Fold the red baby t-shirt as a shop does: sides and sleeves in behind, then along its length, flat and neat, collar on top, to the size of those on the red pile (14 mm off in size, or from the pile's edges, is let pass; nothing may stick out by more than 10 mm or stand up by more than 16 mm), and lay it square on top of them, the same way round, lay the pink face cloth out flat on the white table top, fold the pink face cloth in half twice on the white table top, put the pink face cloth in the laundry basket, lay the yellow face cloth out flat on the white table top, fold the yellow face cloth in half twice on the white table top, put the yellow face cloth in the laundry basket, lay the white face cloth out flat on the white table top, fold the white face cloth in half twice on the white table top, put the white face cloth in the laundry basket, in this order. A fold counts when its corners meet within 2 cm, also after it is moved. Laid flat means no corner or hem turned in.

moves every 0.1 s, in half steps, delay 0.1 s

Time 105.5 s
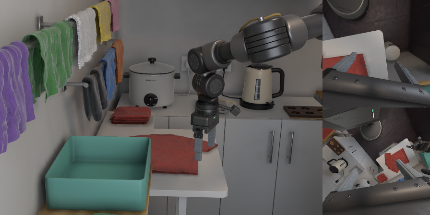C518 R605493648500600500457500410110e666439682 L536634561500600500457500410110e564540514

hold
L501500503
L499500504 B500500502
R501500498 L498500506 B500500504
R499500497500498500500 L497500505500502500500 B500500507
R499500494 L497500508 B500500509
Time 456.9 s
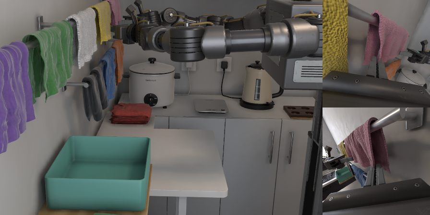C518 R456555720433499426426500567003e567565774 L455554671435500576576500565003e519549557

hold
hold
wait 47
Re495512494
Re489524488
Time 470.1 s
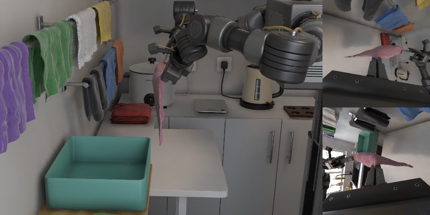C518 R506580632468557424466568565003e536570736 L504580579470560574536436567003e568544483

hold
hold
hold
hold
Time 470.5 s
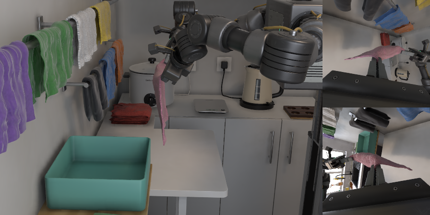C518 R506580632468557424466568565003e536570736 L504580579470560574536436567003e568544483

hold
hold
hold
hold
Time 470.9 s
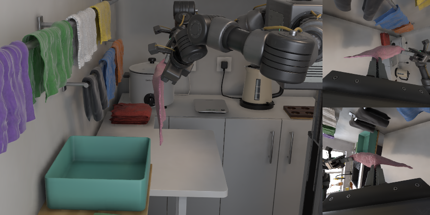C518 R506580632468557424466568565003e536570736 L504580579470560574536436567003e568544483

R479514505 L481514504
R458530508 L459530506e473506515
R444542510 L444542510
R443544512 L442544511
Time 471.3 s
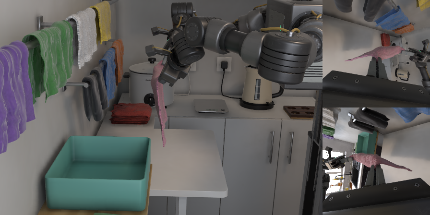C518 R503582632468557424466568565003e537572737 L501583580470560574536435567003e566545484

R445544513499500502500 L444542510
R448542512 L448540508
R449540511 L448538508
R450538509 L451538507
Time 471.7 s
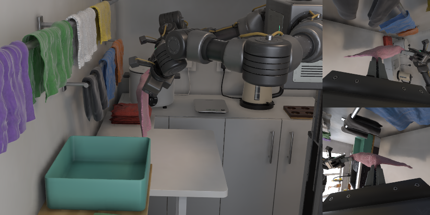C518 R491591635468557424466568565003e539578736 L490591582471560574536435567003e558548489

R467540506499500497500 L467540506
R486540503 L484540501499498497500
R500538500501502496500 L498538499499498494500
R506536499499502494500 L506536499
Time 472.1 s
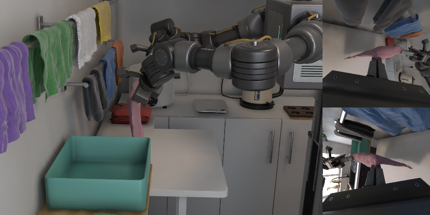C518 R484599636469557424466568565003e539581735 L483599583471561574536435567003e553551493

R522538500500500493500 L523536499500500493500
R538540502498500492500 L539540500500500490500
R549540500500500490500 L550540498500500490500
R553540498500500490500 L553540498500500490500
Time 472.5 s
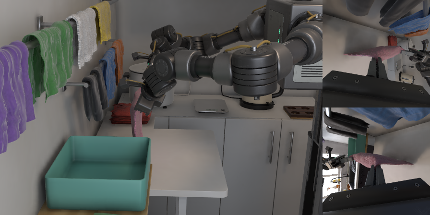C518 R488607636471558424470570565003e542586736 L486606583474562574532434567003e554555493

R556540497504502488500 L554540496498500489500e519508486
R554542499506502487500 L554544499496498488500e515502489
R553544500509502487500 L554544499495498487500e514506490
R553544500509502487500 L554542499495498487500
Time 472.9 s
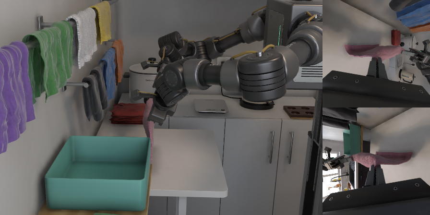C518 R499615635475561425476571566003e546591737 L497615582478565573527432569003e558557490

R554544499507502486500 L554542499495500487500
R556542497507502486500 L556544497495500487500
R556542497509504487500 L556544497494498488500
R556542497509502487500 L553544498494498488500
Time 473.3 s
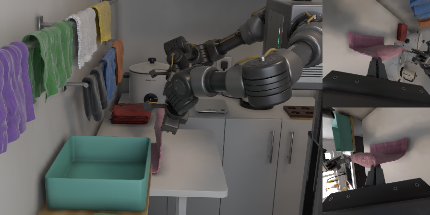C518 R509623635479567429483569570003e548594737 L507623582483569570521433571003e560559489

R550542498506502487500 L550542498495498489500
R544542499504500488500 L544542499496500488500
R543544501502500490500 L543542498496500488500
R542542500504500491500 L542540500495500489500
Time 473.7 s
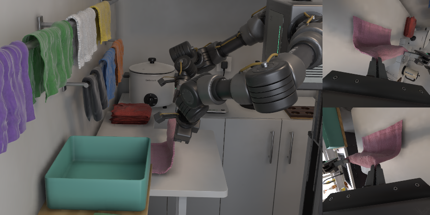C518 R519632635484572432490567574003e550598737 L517632582488573568515434574003e563562488

R542540500504502491500 L542540500495500489500
R541540497505500489500 L542540500495500489500
R542542500504500488500 L543542498495500489500
R540542499502500490500 L543542498495498489500
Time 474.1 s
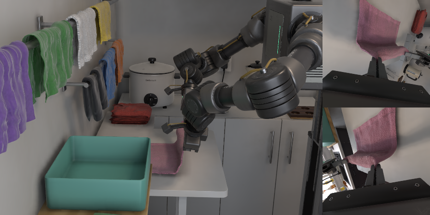C518 R527640635489575434494565575003e554602736 L525640581493575566510435575003e563565488

R542544500504502491500 L542544500495498489500
R542544500504500491500 L540544499494500491500e499514504
R542546500505500489500 L540546499494500491500e498514506
R539546500505500489500 L538546497494500491500
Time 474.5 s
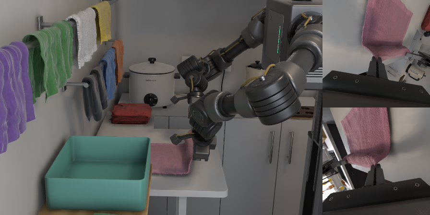C518 R535648634494577436499564577003e558606736 L533648581498578563505437578003e564569489

R530536499 L530536499497500493500
R518524498 L520524499
R513516499 L513516499
R509514501 L510514500
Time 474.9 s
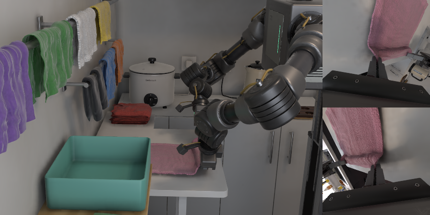C518 R541656634498578438502562578003e561610735 L539655581502579561503439579003e564572490

R506510502 L506510499
hold
hold
R500500500
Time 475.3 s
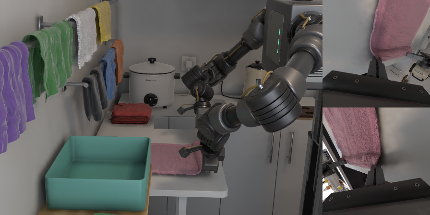C518 R542658634498578438502562578003e563611735 L541657581502579561503439579003e565573490

hold
R500500500501500498504 L500500500500500500505
R500498500
R499498497500500500508 L500498500498500499506
R499498497500500500500
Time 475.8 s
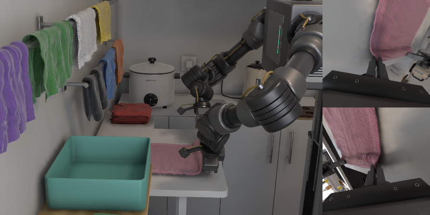C518 R542658634498579438502562579010e562611735 L541657581502579561503439579011e565573490

R499498497500500500505 L500498500500500500505
R501498498501500498500
R501498503503500499500 L500500493498500499500
R502500511507500500500 L500500486496500499500
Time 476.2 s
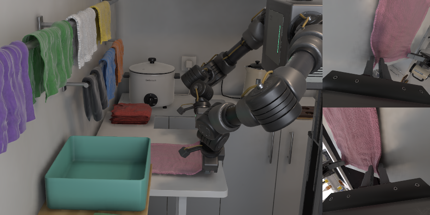C518 R542657634499579439503561579016e562611734 L541657581502579561503439579016e565573490

R502500521510500500500 L502500480490500500500
R503500524510500500500 L503500478490500500500
R505500525510500500500 L502500477487500501500
R505500525513500499500 L501498474487498501500
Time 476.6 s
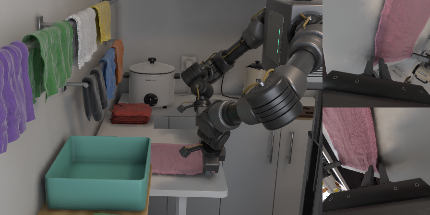C518 R543657637498582443503557582016e560609735 L541657577502582557502443582016e565571489

R503498527516500499500e470472501 L502498472484500501500
R503496527516500499500e463464501 L501498471484500501500
R501488523516500499500e455456498 L500490476484500501500
R499476516516500499500e446446487 L499476484484500499500
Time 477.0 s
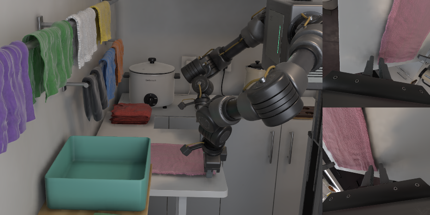C518 R543657642499587452503548587016e555604735 L541657571501588548503452588016e565569488

R496464509517500500500e434432479 L496464492484500499500
R495460507517498500500e433426473 L493460495486500500500
R485466504514506497500e443430473 L487466498487492498500
R470480498511522495500e454440475 L471480504488480496500
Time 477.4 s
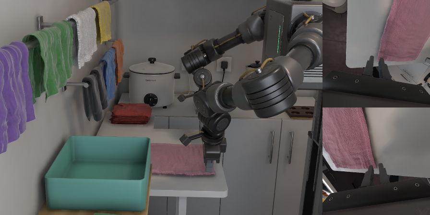C518 R542650645499592461503539592016e544592732 L540650570501592539502461592016e562565489

R456492496507534493503e463448477 L459492510490468493503
R450498495507538493500e467452474 L452498513493462493500
R449498493508538491500e468452473 L452498513493462493500
R451498493507538493500e470452469 L452498510493462493500
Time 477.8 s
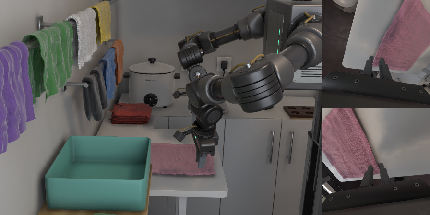C518 R534649644495594467525533591019e536582727 L532648571497594533481467592019e555563493

R451498493507538493500e474460470 L452498510492462494500
R451498493507538493500e478466472 L452498513492462494500
R450498495506538492500e481470467 L452498513492462494503
R450498495507538493503e481468465 L452498513491462492500
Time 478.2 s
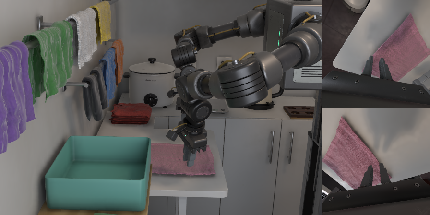C518 R525648642493596473549527583019e531574721 L523648573494596527456473586019e548563500

R451496493507538493500e483474464 L453498511491462492500
R453496494507538493500e485474463 L454498510493462493500
R453496494507538493500e485470463 L454498510492462494500
R453498494507538493500e484462457 L453496511492462494500
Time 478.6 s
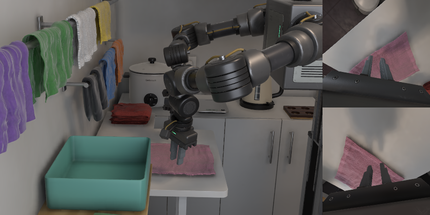C518 R515648641492598480570520568022e528568714 L514648575493598520434480573022e541562507

R452498496507538493500e486468456 L455496512492462494500
R452498496507536493503e491480457 L455498512493462493503
R453496494507538493500e494488457 L455498512493462493500
R454498492507538493500e494488452 L453498511493462493500
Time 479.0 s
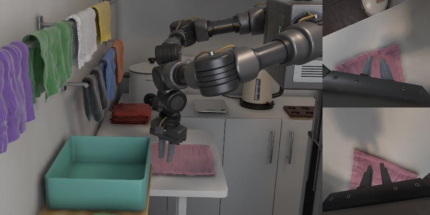C518 R506647640493599487586513549022e525562706 L505647578493599513417487554025e535561515

R453498494507538493503e494484449 L456496511492464494500e469486552
R451498493507536493500 L456498511490462493500e468478556
R453496494507538493500 L456496511492462494500e469478559
R456496494507538493500e499482441 L455496512493462493500e473480559
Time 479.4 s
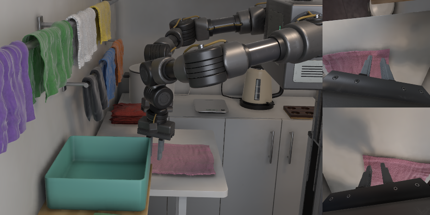C518 R496647639496600493596506526026e524560696 L496647580496600506405494532025e529559526

R456498494507538493500e501478432 L456498511493464493503e475484561
R454498492507536493503e505480423 L456498511493462493500e474486565
R463496494506530495500e508488432 L464496509493470495500e482488553
R478496497e506494463 L479498505497484498500e491492530
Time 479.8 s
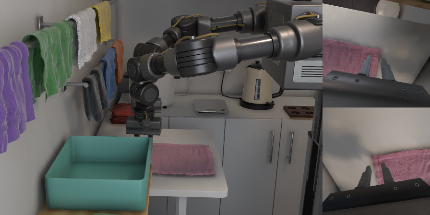C518 R488647637500600499600500501029e524556683 L487647582500600501400500507028e524555537

hold
hold
hold
hold
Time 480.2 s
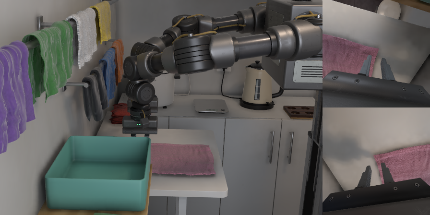C518 R486646637500600500600500497029e525556678 L486646582501600500400501503028e523554541

hold
hold
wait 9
R502518501 L502518501
R502538501 L503536499499500502500
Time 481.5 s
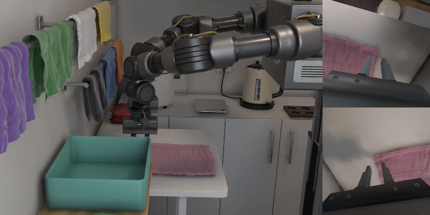C518 R486646637500600500600500497029e525556678 L486646582500600500400500503028e523554541

R502550504 L503548499
R499548504 L500546500
R501540503 L501540498
R501530498 L502530501
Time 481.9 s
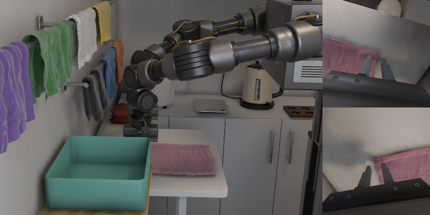C518 R486654638500600500600500497029e526561677 L486654582500600500400500503028e523559542

R503516499 L503516499
L500506500
hold
hold
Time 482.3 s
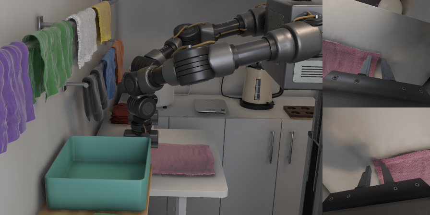C518 R486659638500600500600500497029e527564675 L486658582500600500400500503028e523562543

hold
R500500500 L502500501
R500504500 L502502501
R500506500 L500506500
R500508500 L500508500
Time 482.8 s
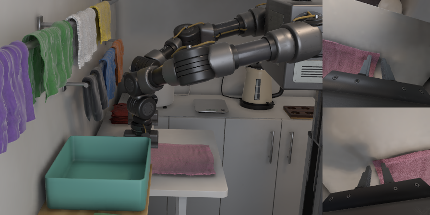C518 R486659638500600500600500497029e527564675 L486659582500600500400500503028e523562543

R499506502 L500508500
R500506500 L500508500
R500506500 L500506500
R500508500 L502506501
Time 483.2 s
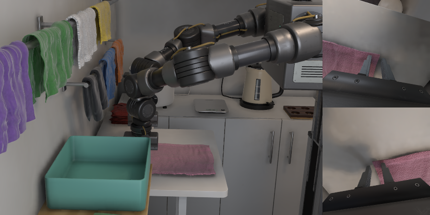C518 R486660638500600500600500497029e527565674 L486660582500600500400500503028e523563544

R500508500 L500508500
R500500500 L500500500
hold
hold
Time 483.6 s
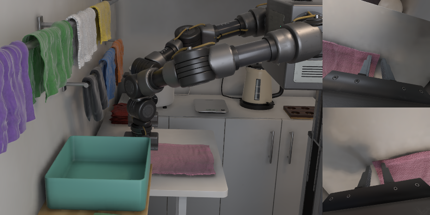C518 R486660638500600500600500497029e528566674 L486660582500600500400500503028e523564544

hold
hold
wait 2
R500502500 L500504500
R500504500 L500506500
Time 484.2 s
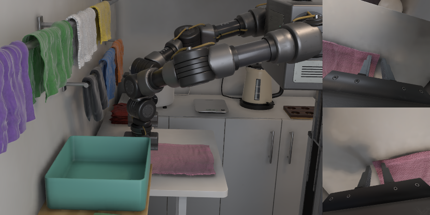C518 R486660638500600500600500497029e528565674 L486660582500600500400500503028e523563544

hold
R500504500500500500495 L500506500500500500496
R500506500
hold
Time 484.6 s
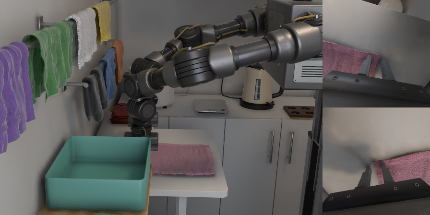C518 R486660638500600500600500497029e528566674 L486661582500600500400500503028e523564544

hold
R497506501502500501496 L497506501500500500497
hold
R497506501499500502495 L497508501500500500494
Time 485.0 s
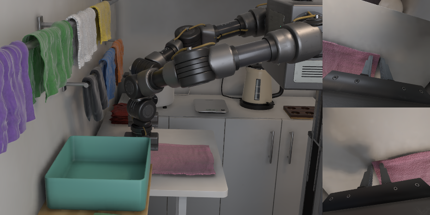C518 R486661638500600500600500497020e528566674 L486661582500600500400500503021e523564544

hold
hold
L498506499
R497506501502500501496 L498506499500500500496
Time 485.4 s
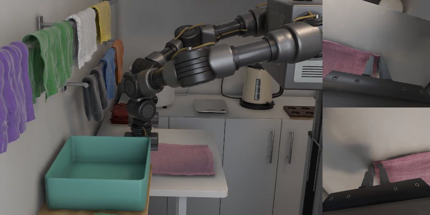C518 R486661638500600499600500497016e528566675 L486661582500600500400500503016e523564544

hold
hold
hold
R497506501500502500493 L498508499500500500493
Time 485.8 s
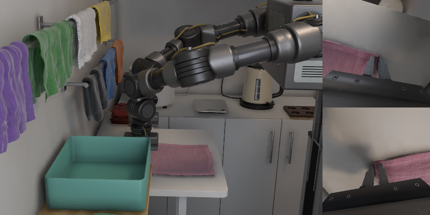C518 R486661638499600500600501497013e528566675 L486661582500600500400500503013e523564544

R497506501500502500493 L498508499500500500493
L498508499
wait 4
R497506501 L498506499
hold
hold
L501508498
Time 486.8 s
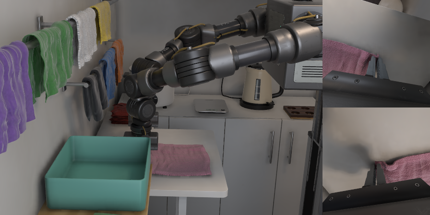C518 R486660638499600500600501497005e528566674 L486660583500600500400500503007e523564544

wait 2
L498508499500500500500
hold
L498506499
L498508499500500500490
hold
